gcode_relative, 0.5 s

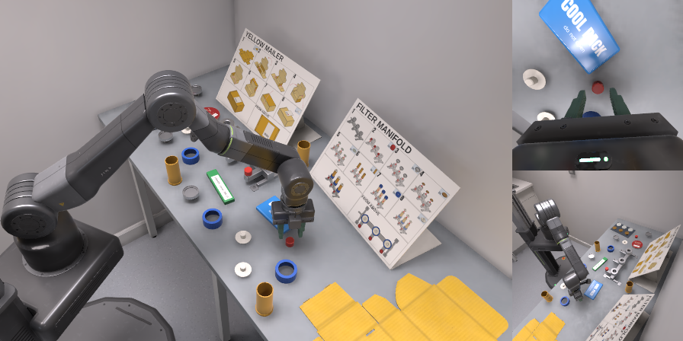R 398 -540 50, 0 0 -100, 50 -86 0, 44. Base. Camera -348 -769 1087, 64 29 -71, 41 -91 0

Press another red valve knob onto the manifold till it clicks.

G91 G1 X-0.9 Y-1.0 Z-12.3
